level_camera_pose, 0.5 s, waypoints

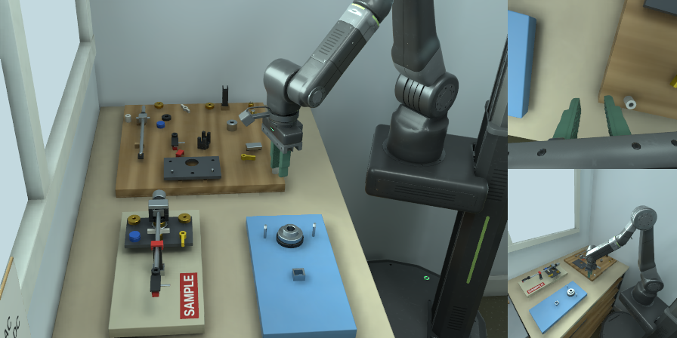R 90 806 1228, 0 100 0, -43 0 91, 30. Base. Camera 888, 2 55 83, 100 -4 0
R523701557500600500457500591030 B500500500

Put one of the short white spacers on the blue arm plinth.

R521707573500600500463500593030
